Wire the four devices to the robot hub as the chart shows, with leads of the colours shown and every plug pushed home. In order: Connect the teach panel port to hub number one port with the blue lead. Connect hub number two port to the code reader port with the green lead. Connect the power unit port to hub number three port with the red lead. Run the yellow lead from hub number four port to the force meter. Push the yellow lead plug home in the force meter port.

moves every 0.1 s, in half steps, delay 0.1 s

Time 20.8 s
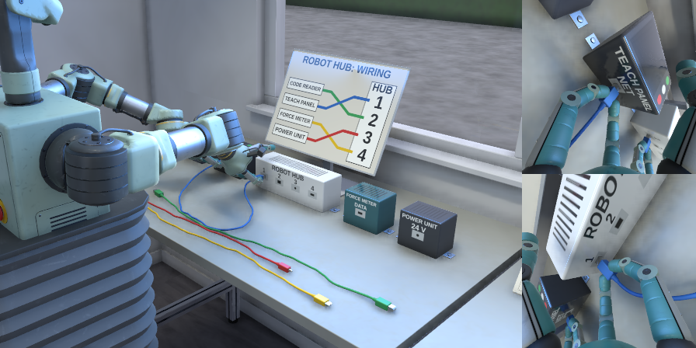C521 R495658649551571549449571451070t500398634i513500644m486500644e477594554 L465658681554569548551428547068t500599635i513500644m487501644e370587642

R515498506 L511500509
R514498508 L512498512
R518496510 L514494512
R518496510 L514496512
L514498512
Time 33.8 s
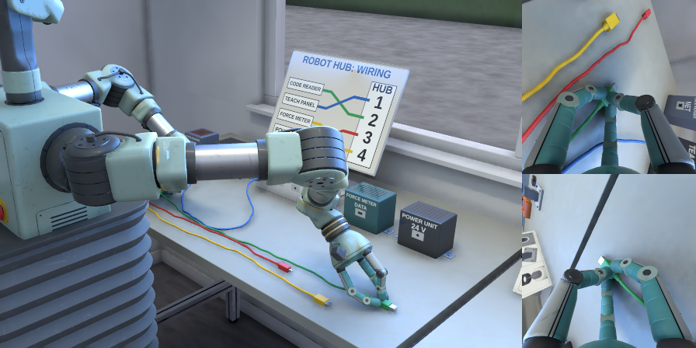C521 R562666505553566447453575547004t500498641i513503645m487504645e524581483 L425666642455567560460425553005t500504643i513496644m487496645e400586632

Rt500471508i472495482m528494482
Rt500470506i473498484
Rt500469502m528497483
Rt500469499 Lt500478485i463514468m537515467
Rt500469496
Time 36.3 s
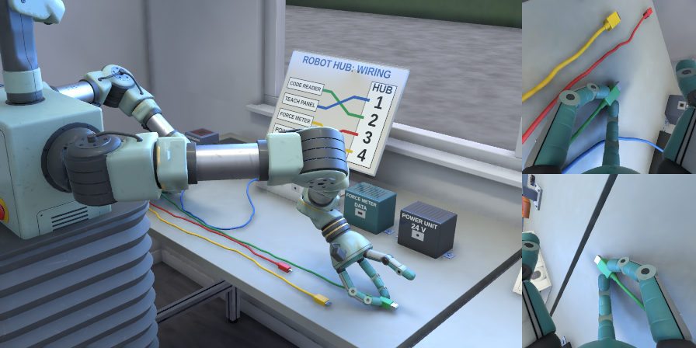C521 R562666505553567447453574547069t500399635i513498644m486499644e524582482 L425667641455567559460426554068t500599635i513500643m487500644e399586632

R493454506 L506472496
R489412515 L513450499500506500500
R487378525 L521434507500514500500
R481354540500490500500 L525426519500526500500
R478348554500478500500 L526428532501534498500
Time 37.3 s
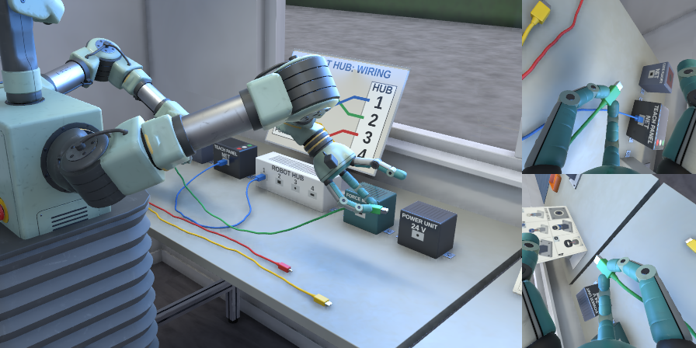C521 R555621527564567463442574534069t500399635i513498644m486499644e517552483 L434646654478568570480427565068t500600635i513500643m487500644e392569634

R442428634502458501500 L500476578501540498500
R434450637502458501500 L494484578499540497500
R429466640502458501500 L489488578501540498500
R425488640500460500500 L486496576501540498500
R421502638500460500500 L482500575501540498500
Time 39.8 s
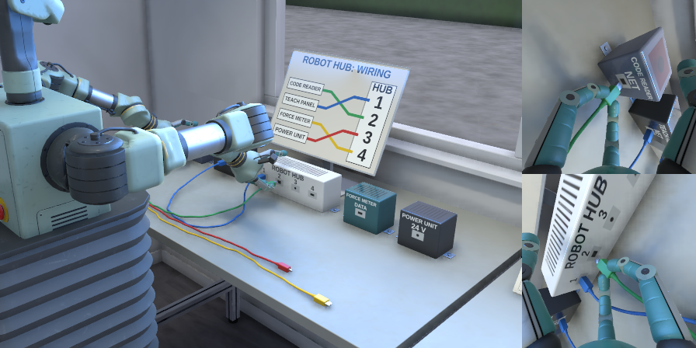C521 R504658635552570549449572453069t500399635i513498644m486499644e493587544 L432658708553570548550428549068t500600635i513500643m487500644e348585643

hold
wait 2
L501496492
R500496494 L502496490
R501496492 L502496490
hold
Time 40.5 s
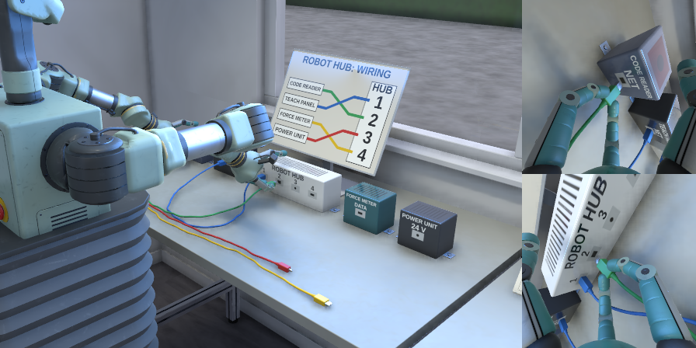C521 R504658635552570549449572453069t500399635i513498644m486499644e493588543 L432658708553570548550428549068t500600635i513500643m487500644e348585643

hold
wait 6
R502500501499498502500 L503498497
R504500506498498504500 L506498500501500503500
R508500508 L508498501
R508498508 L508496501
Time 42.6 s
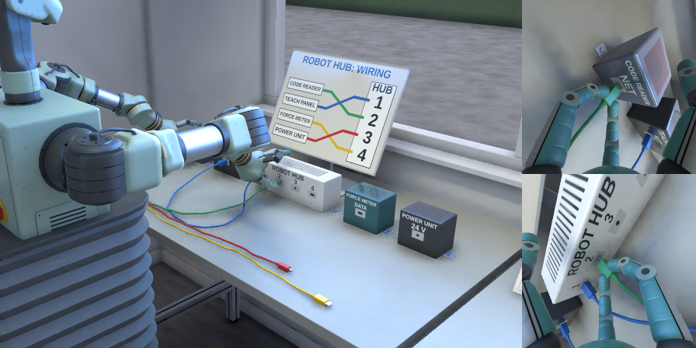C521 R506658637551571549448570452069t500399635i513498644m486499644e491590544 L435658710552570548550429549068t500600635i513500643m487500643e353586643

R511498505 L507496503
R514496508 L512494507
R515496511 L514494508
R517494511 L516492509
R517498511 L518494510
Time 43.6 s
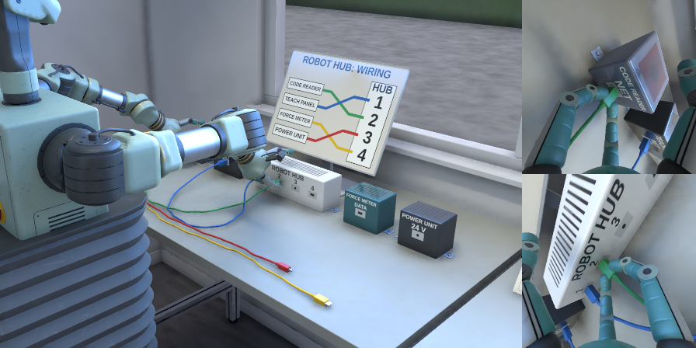C521 R508658639550571549448570452069t500399634i514500644m487501644e490591545 L437658712552570548551429549069t500600635i512498643m486498644e357587643

hold
hold
R502498494 Lt500492507i492500495m509500495
Lt500496505i508495499m492495499
Lt500503500i508495499
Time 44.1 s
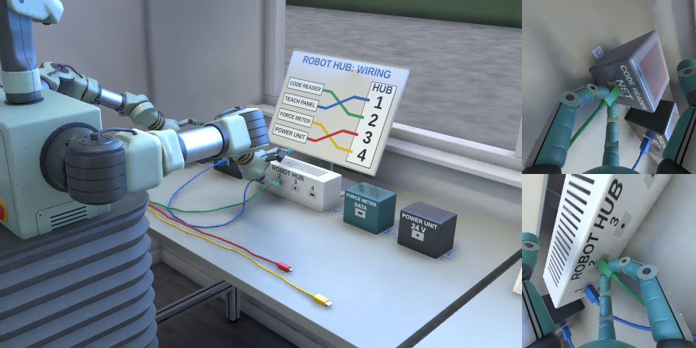C521 R508658639551571549448571452069t500399634i514499644m487500644e491590545 L436658712552570548550429549068t500599636i513499643m486499643e355586643

Lt500510493i508494498m491495498
Lt500511492i509493499m490493499
Li507493502m494493502
Lt500504497i503495504m498494504
Li499497504m502497504
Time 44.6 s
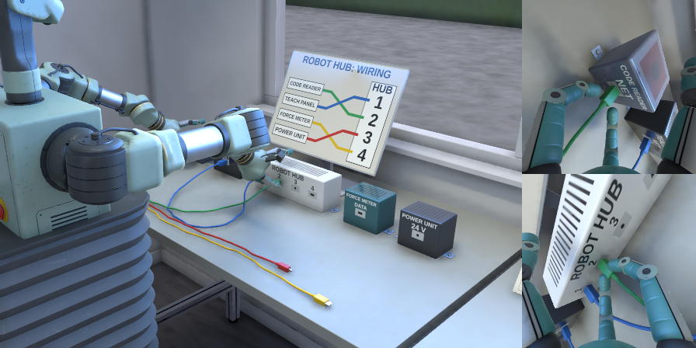C521 R508658639551571549448571452069t500399634i513499644m487500644e491590545 L437658712553570548550429549091t500607632i524490641m475491642e355586643

Li498499503m503498503
Li498499502
hold
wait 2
Rt500507506i509505499m492505499
Rt500499501
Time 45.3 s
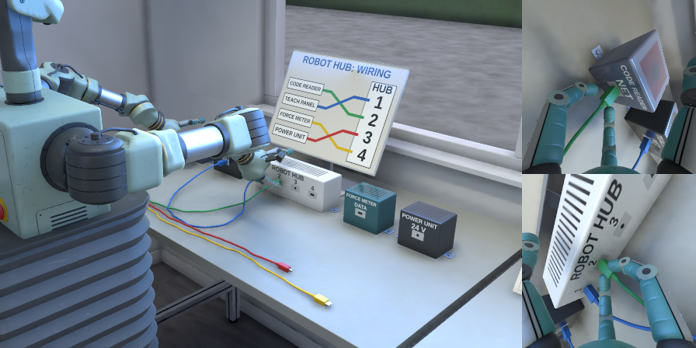C521 R508658639551571549448571452069t500399635i513499644m487499644e491590545 L436658712553570548550429549092t500608631i523487646m477487646e355586643

Rt500497499m492505498
Rt500492495i509505499m492505498
Rt500492495i507508502m492508502
Ri503508503m496508504
Ri500506504m500506505 L499496493
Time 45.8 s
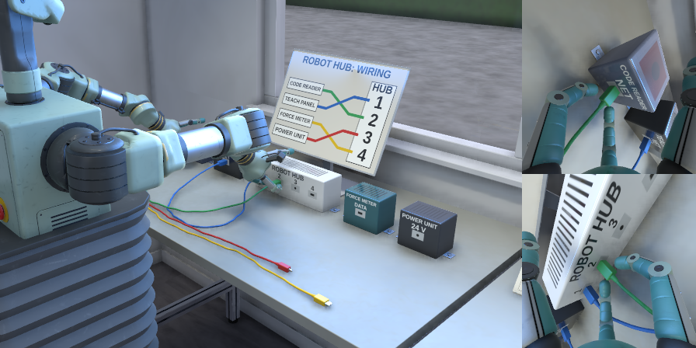C521 R508658639551571549448571452088t500394633i524506642m476506641e491590545 L437658712553570548550429549092t500608631i523487646m477487646e355586643

Ri498503503
Rm503501501
Ri499501501
Ri499501500
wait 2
R492486488500502500500t500532515i513507500m487508500 L492486488500498500500t500468515i512493500m488493500
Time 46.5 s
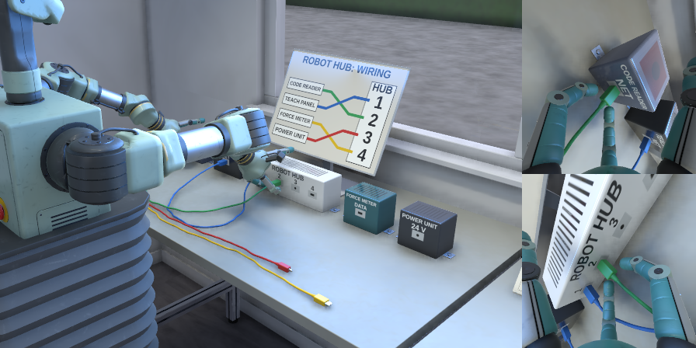C521 R508658639551571549448571452092t500391631i523513647m477513646e491590545 L436658712553570548550429549092t500608631i523487646m477487646e355586643

R486474477500506500500t500539516 L483474478500494500500t500462516e476492501
R480462459500518500500 L471464466500482500500t500466512
R478458448501530498500t500521502m495503500 L463460459502470501500t500476503i505497500m495497500
R476458434501542498500t500519500 L456458454502458501500t500479500
R478458413501550498500t500520500e485444509 L446454447503448499500t500480500
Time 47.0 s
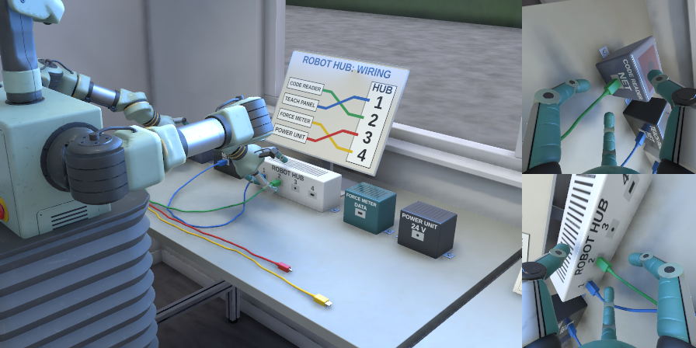C521 R505652632557570543443571459083t500434647i536520647m464521646e492584544 L431653707546570554544429554081t500565647i535480647m465480646e348583643

R483458389500558500500t500517500e490438502 L434456440503442499500t500484500
R489462370499562497500t500513500 L425458434503438499500t500488500
R494470359499562497500t500501500i497499500m503498500 L420468432502438501500t500498500i497502500m504502500
R498478354499562497500t500510498i484491496m516491496 L417476433502438501500t500489498i484509496m516509496e499470497
R502486354498560499500t500504500i500501500m499500500 L417486433501438503500t500499500i499500500m501500500e522450498
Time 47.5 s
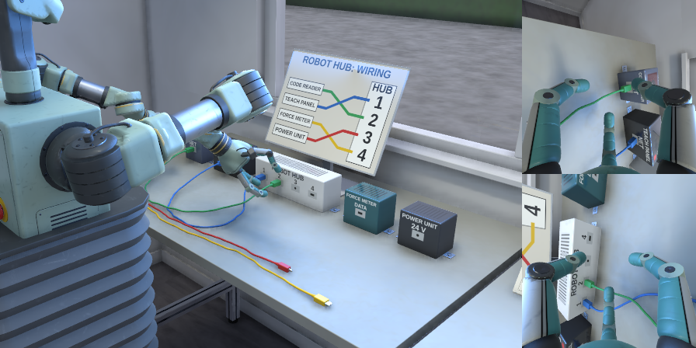C521 R502645609570569519433572484069t500454647i536520647m464520646e491571543 L417645696522569569519427566068t500545647i535480647m465480647e339579641

R505494353498560499500t500513498i490494497m510494497 L418492436501438503500t500497500i504497500m496497500e533440499
R509500352496560498500t500500501i508505502m491505502 L419498438501436503500i509495502e541452500
R511506353496562498500m494504501 L420506443501436503500m495497501e540474502
R513514360496564498500 L425514447500436504500
R513522369498564499500i504502500 L431522452500436504500
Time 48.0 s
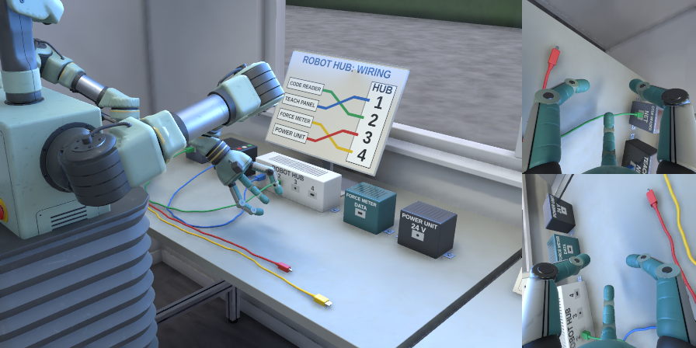C521 R503644573571568482434573518062t500460647i533519647m466519646e497565537 L396644681484568572483426566066t500542646i535480647m465480646e343569641

R511528384498562499500 L441526458500438504500
R512532403496558498500 L452530465501442503500
R509534426496552498500 L464532472499450502500
R507536447498540499500 L474534480499460502500
R505534463500526500500 L482532486499472502500
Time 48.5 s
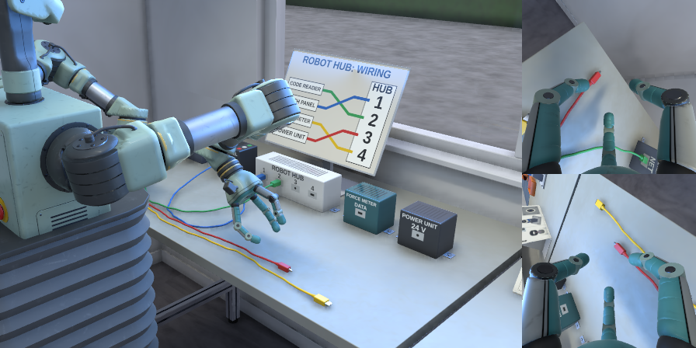C521 R506651550557567452449574543066t500459647i536520647m464521646e505572529 L383651673454567558458426552066t500542646i535480647m464479647e351571642

R503528477500514500500 L489528491
R501522487 L494520493
hold
L499502497
hold
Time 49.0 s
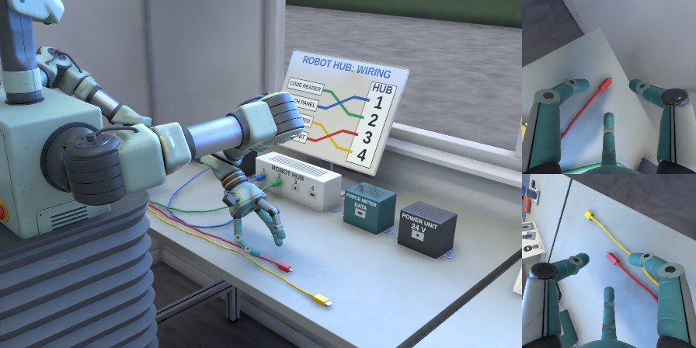C521 R506656546552567447453574548066t500459647i536520647m464521646e507578527 L381656672448567554454426548066t500542646i535480647m464479647e354576643

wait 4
L501496498
L500496500
hold
hold
hold
R506506492t500507500i494497500m505497500 L494504504t500494500i494503500m506504500
R513514484500498500500t500512500i490494500m510494500 L486512512500498500500t500488500i489506500m511506500
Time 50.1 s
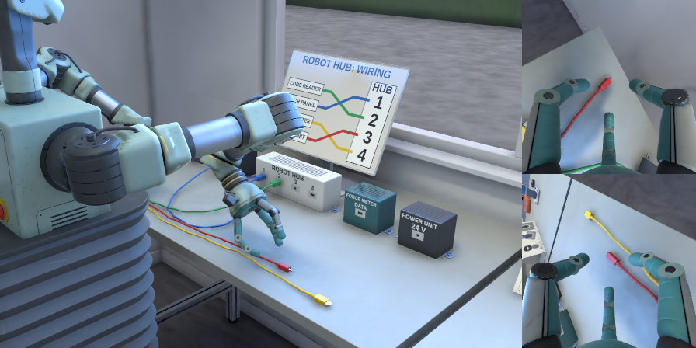C521 R506656546552567447453574547066t500459647i536520647m465521646e507578527 L381656672449567554454426548066t500542646i535480647m465479647e354576643

R523528477500496500500t500512500i490494500m510494500 L478524521t500488500i489506500m511506500
R527536472500494500500t500506500i491495500m509495500 L477532525t500495500i497502499m503502499
R525538476500494500500t500505500i496498500m504498500 L477536523t500491498i488507496m512507496
R520534478t500502500m501500500 L482532518t500497500i497502500m503502500
R512524486t500509497i491495496m508495497 L486524512500498500500t500491497i488507496m512507496
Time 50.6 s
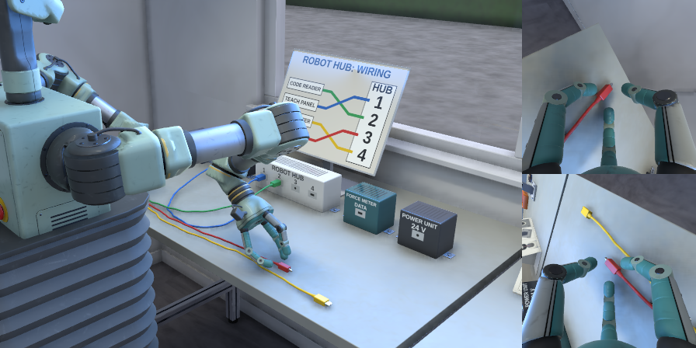C521 R510663542554567448451574546041t500471647i524514647m476514646e509582524 L377662677448567553453426548042t500529646i525486646m475485646e352580643

R506516490t500501500i499499500m501499500 L493514506t500480491i476514487m523514487
Rt500506498i493497498m507496498 Lt500501501i503498501m497499501
Rt500497501i503504502m497502502 L501500498
Ri504505503m497503502 Li513490506m488490506
Ri505506503m495504503 Li508494503
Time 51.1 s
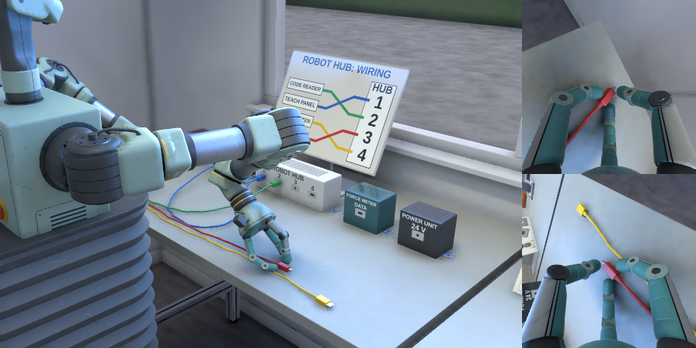C521 R512666541554567449451574546029t500477646i519509645m481510645e510584523 L376666679447567552453426548027t500524646i518491644m482491644e351583643

Ri505507504m495505503 Li507494503m494494503
R502504496t500503501i500503503m501501502 Lt500496500i500498502m500498502
R502506496t500504500i498501501m503500501 Lt500495500i498499501m502499501
R502508496t500505500i496500500m504499500 Lt500495500i497500501m503500501
Rt500505500i495500500m505499500 L499500497t500495500i496500500m504500500
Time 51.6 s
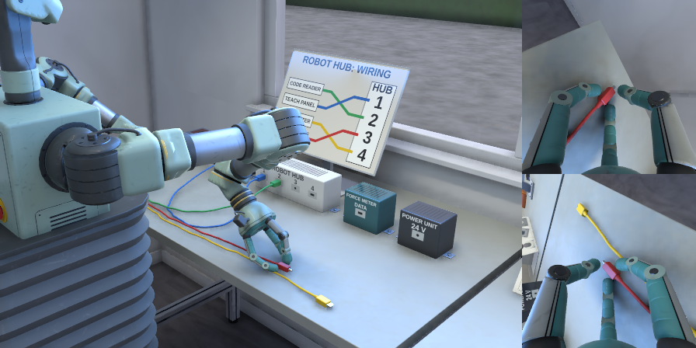C521 R512666541554567449451574546029t500477647i519509646m480509647e510584523 L376666679448567553453426548030t500523646i521490646m480490646e351583643

Rt500505500m505500500 Lt500495500i496500500m504500500
R502504496t500505500i496501501m505500501 Lt500495500i496500500m504500500
Rt500505500i496501501m505500501 Lt500495500i496500500m504500500
Rt500505500i496501501m505500500 Lt500495500i496501501m504501501
Rt500505500i495501501m505500500 Lt500495500i496501501m504501501
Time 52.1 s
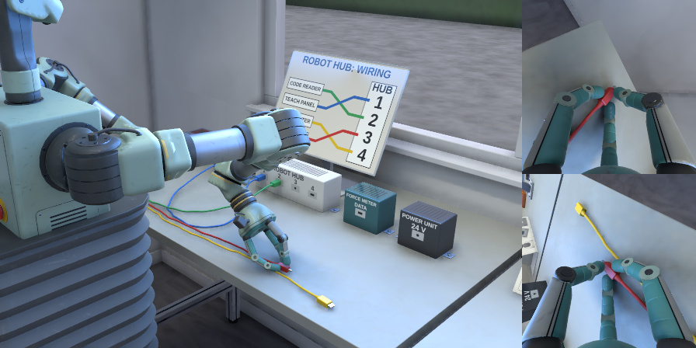C521 R512667541554567449451574546015t500484647i515504646m486505647e510585523 L376666679447567552453426548017t500516647i516492646m485492646e351583643

Rt500505500i499504500m501502500 Lt500495500i496501500m504501500
Rt500505500m501502500 Lt500495500i499499500m501499500
Rt500505500 Lt500495500
Rt500506497i490499497m509497496 Lt500495500
Rt500517489i475490485m524488484 Lt500495497i491504496m509504496
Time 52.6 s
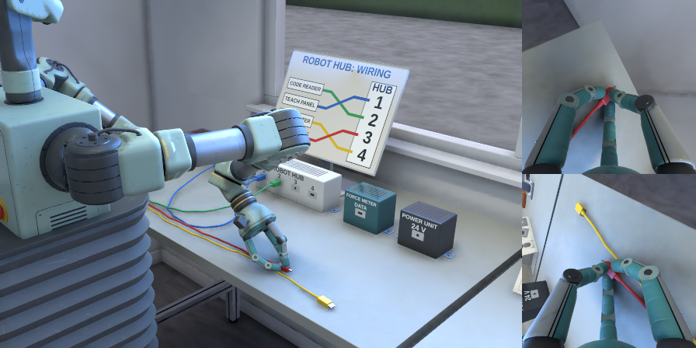C521 R512667540554567449451574546008t500491647i514504646m488505647e510585523 L376666679447567552453426548009t500508647i514493647m487493647e351583643

Rt500518488m525487483 Lt500484489i476513484m524513484
Ri475490484m525488483 Lt500474479i465520469m535520469
Ri475490483m526488482 Lt500473478i462520464m538520464
Rt500517489i474489482m526487481 Lt500475481i463519466m537519465
Ri473489481m527487480 Lt500478483
Rt500518488i472488480m528487479 Lt500479484
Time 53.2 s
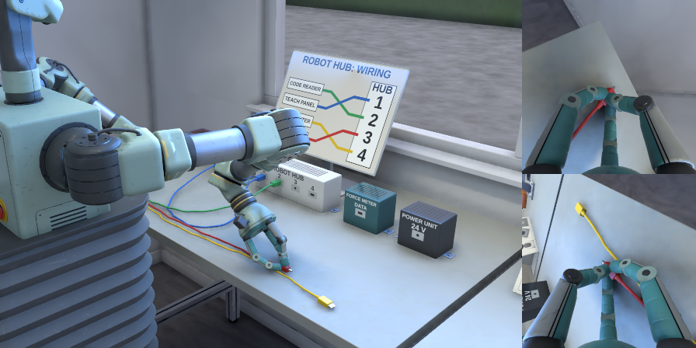C521 R512667540554567449451575545004t500494645i512503645m489504646e510585523 L376666679447567553453425547001t500502642i511496645m489496645e351583643

Rt500519488i471488480m529486479 Lm538517465
Rt500519487i471487478m530486477 Li463517466
Rt500520486i470487477m530485476
Rt500521486i469487476m531485475
Rt500521485i468486475m532484474 Lt500495496i462516465m538516465
Lt500513500i472512480m527511481
Rt500522484i467485473m533484472 Lt500519504
Rt500523484i466485472m534483471 Lt500530509i472508481
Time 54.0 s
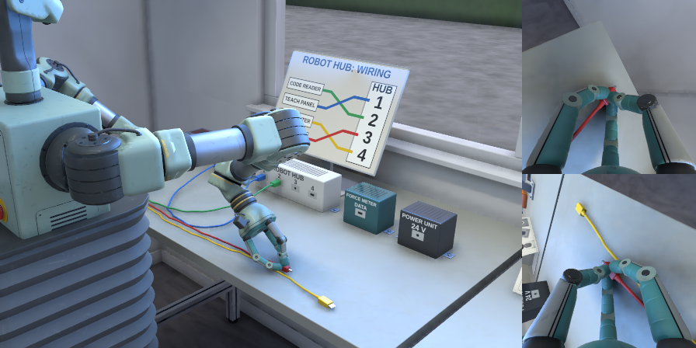C521 R512667540554566449452575545003t500494644i512502645m489503646e510585523 L376666679447567552453426548004t500508642i511501645m489501645e351583643

Rt500523483i465485471m535483470 Lt500530507i473504483m527504483
Rt500524483i465484470m535483469 Lt500531504i473502483m528502483
Rt500524482i464484469m536483468 Lt500531500
Rt500525482i464483468m537482467 Lt500531497
Rt500525481i463483467m537482465 Lt500531494
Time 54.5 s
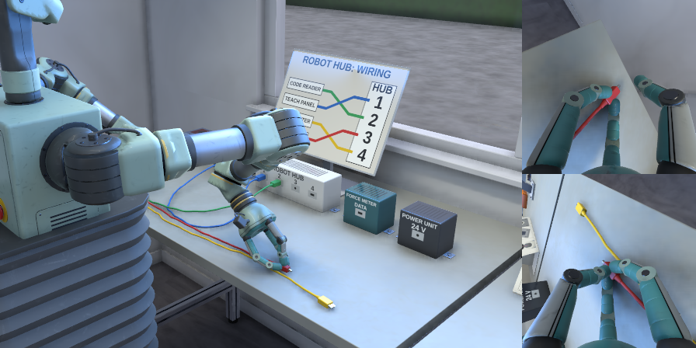C521 R512667540554566449452575545003t500495644i512502645m489503646e510585523 L376666679447567552453426548036t500555651i511503644m488503644e351583643

Lt500531490
Lt500529488
Lt500522489
hold
hold
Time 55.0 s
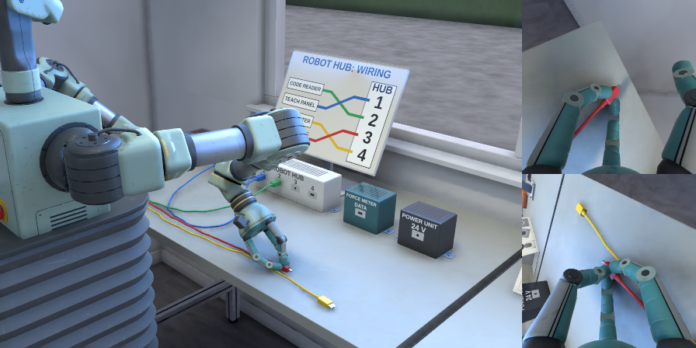C521 R512667540554566449452575545002t500495644i512502645m489502646e510585523 L376666679447567552453426548065t500598636i511503644m488503644e351583643

Rt500511492i463483466
Rt500486499i473488480m528487479
Rt500479505m528488479
Rt500470508i473491481m528491480
Rt500470506i472496483m528496482
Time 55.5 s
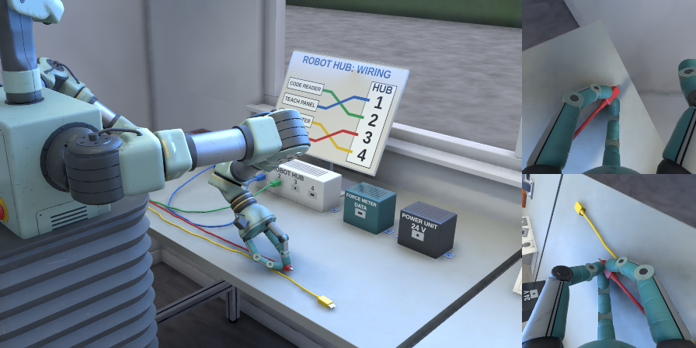C521 R512667541554567449451575545011t500484644i512496644m489496644e510585523 L376666679447567552453426548067t500601634i511503644m488503644e351583643

Rt500469502i472498484m527498483
Rt500468498
Rt500469496
Rt500469492
R502498496t500470489
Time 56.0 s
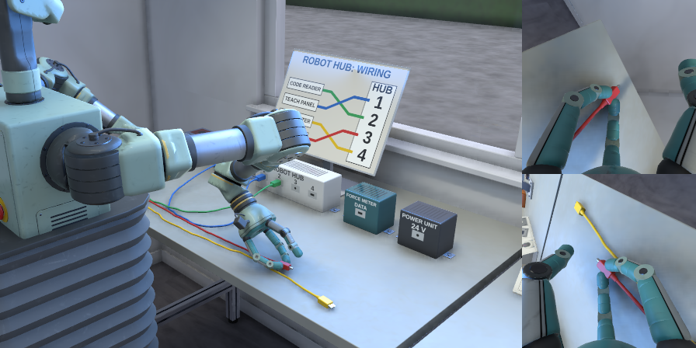C521 R512667541554567449451574546047t500431648i512495643m489495644e510585523 L376666679447567552453426548067t500601634i511503644m488503644e351583643

Rt500476490
Rt500484492
hold
hold
hold
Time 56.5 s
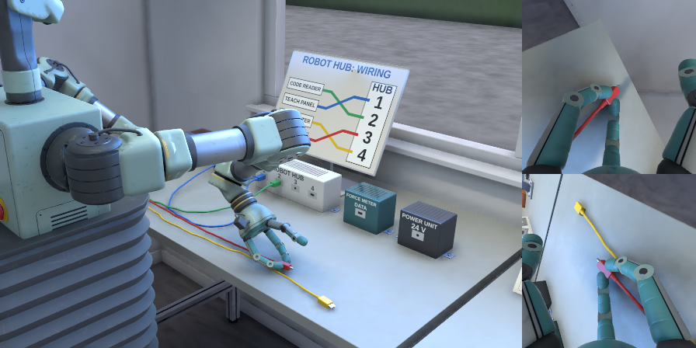C521 R512667541554567449451574546067t500401636i512495643m489495644e510585523 L376666679447567552453426548067t500601634i511503644m488503644e351583643

R498488499 L502478496
R498474506500498500500 L505456493
R500452515502494501500 L515416489
R508436523502488501500 L525384487502502501500
R521430528502478501500 L541360485500510500500
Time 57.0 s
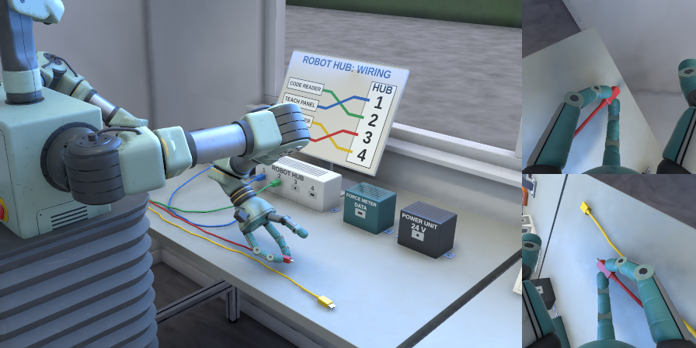C521 R512662543555567450450574545067t500401635i512495643m489495644e510582523 L377658678448567553453426548067t500601634i511503644m488503644e350579643

R535434530500468500500 L555354482500520500500e511406485
R549442529500464500500 L571358480500528500500e521406481
R558448526500462500500 L585368477500534500500
R568456524502462501500 L599382474500536500500
R574462520502462501500 L612394471500538500500
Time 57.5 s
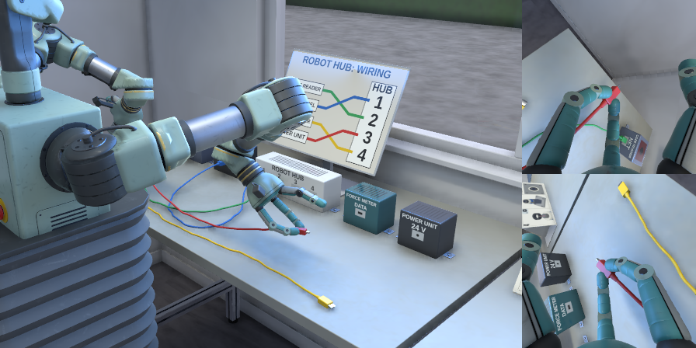C521 R522649550565567465440574531067t500401635i512495643m489495644e510569520 L392627674459567561462426556067t500601634i511503644m488503644e352559639

R578468515502462501500 L623410464500538500500
R580474511500462500500 L632426459500538500500
R582482506500462500500 L637444451500538500500
R582486501500462500500 L641458446500538500500
R582492495501462503500 L642476440498538499500
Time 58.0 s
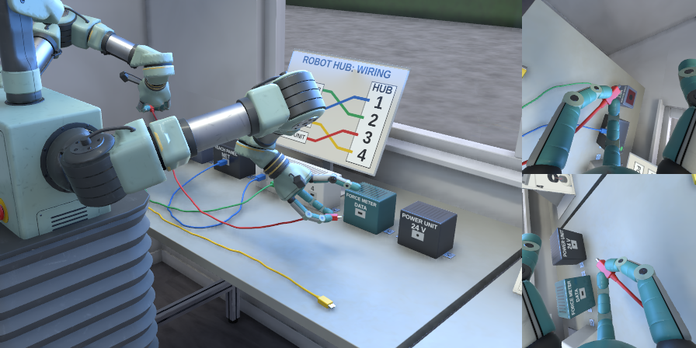C521 R540643554572568486433573513067t500401635i512495643m489495644e515563508 L421610666478567570480426565067t500601634i511503644m488503644e366547634

R579496492501462503500 L641488437498538499500
R576502488502462501500 L639504432498538499500
R571506486502462501500 L635514430500538500500
R567512484500462500500 L632528427498538499500
R563514483500462500500 L628536425499540497500
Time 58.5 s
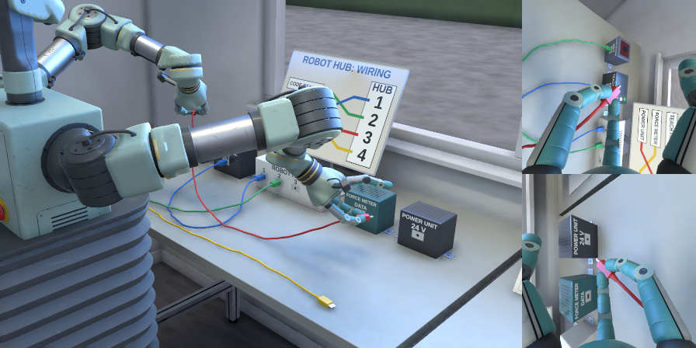C521 R558644553572569507431572493067t500401635i512495643m489495644e521566490 L454610652499568573500427568067t500601634i511503644m488503644e388547629

R558518481500460500500 L625546424499540497500
R553518481502462501500 L618556423499540497500
R547522481502462501500 L613566426498542499500
R544524483500462500500e504542443 L609574426498544499500
R538524486499462502500e502542449 L604584431500546500500
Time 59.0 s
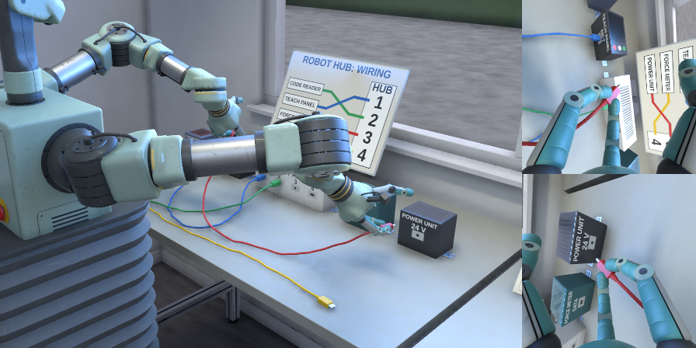C521 R571649549566570528436571473067t500401635i512495643m489495644e523573473 L482622635521569569521428566067t500601634i511503644m488503644e407557622

R537524489499462502500e501542457 L598592435500548500500e563568468
R532524491499462502500e500538468 L590600444498550499500e547570476
R529522497500464500500 L579600455498552499500
R529520503501470498500 L566598471498546499500
R530520512503478499500 L554588485498536499500
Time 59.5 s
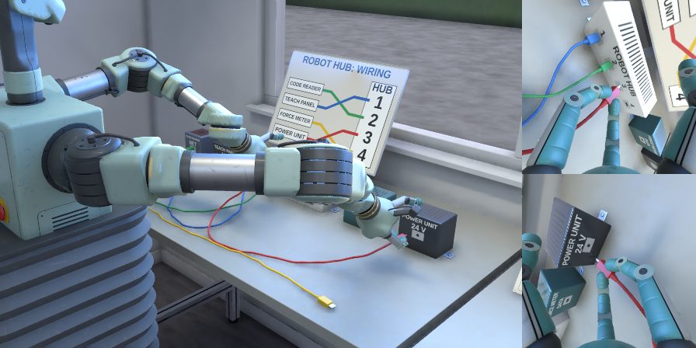C521 R579655548555571544445570455067t500401635i512495643m489495644e523581463 L505644621544570556544428554067t500601634i511503644m488503644e420572616

R529518519e505524530 L543570505499520497500
R528512522e505522539 L537554515
R520506519500500500500e502516538 L529532519
R512500514e504508532 L517516516
R504498506e499506519 L506500511
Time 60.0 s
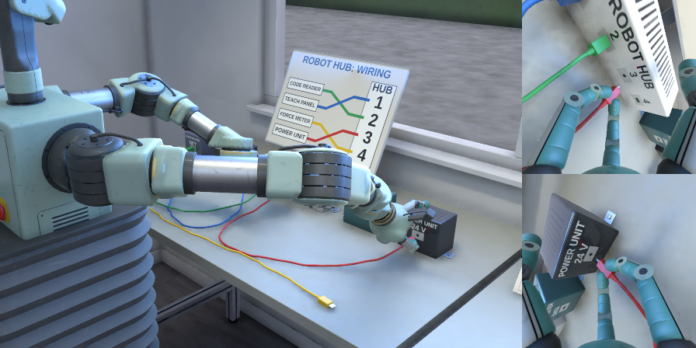C521 R585659552551571549449571451067t500401635i512495643m489495644e524585468 L515658622551570550550428548067t500601634i511503644m488503644e423587614

L500498506500500500500
L497496501
hold
hold
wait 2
R493496501 L496496500
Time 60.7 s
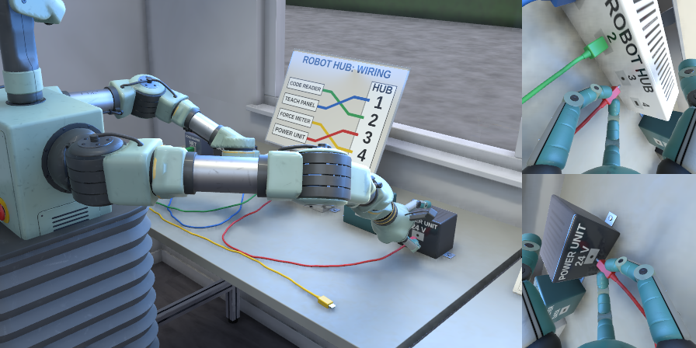C521 R586659553551571549449571451067t500401635i512495643m489495644e524585469 L516658623551570550550429548067t500601634i511503644m488503644e424588614

R490496502 L493496501
R490496502
hold
hold
hold
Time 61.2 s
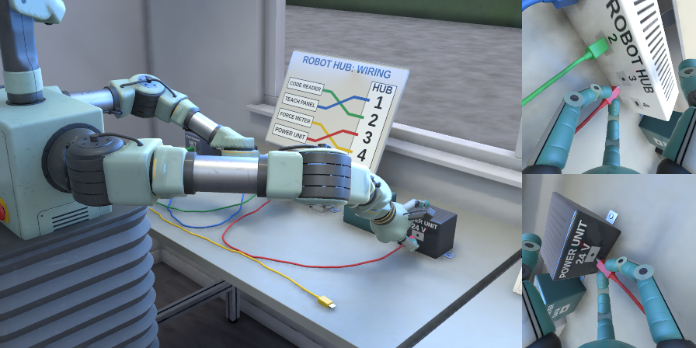C521 R585659553551571549449571451067t500401635i512495643m489495644e524585469 L515658624551570550550428548067t500601634i511503644m488503644e423588614

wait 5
R498494504495498502500 L500498504497500501500
R503492508494496504500 L504496510495498502500
R505492513494496504500e502500531 L505496513
R504494510e502512520 L505496513
R502496510 L507498509
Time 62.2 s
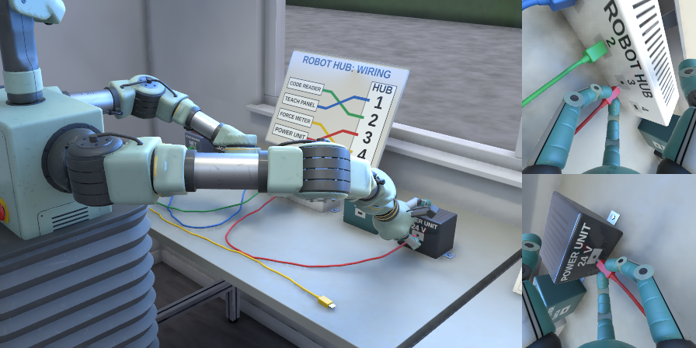C521 R587659555549573547448568448067t500401635i512495643m489495644e524584472 L516658625550572549551430551067t500601634i511503644m488503644e424588614

R503496508 L508496508
R505496509 L508496508
R505496509 L505496509
L503498508
R501498507 L503498508
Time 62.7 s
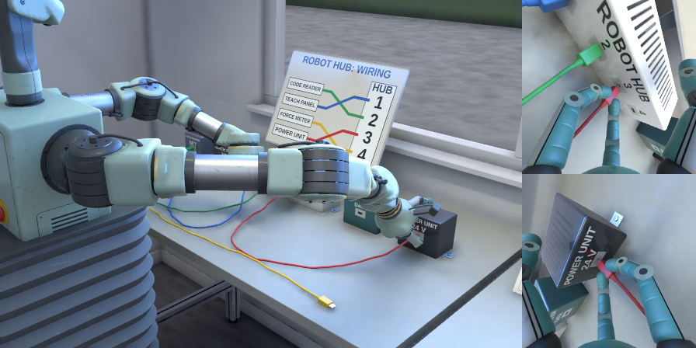C521 R588659556549574547448568448067t500401635i512496643m489495644e524585474 L518658627550572549551430551067t500601634i511502644m489503644e424590613

hold
hold
hold
R502498505 L501500509
R503498508 L501500513
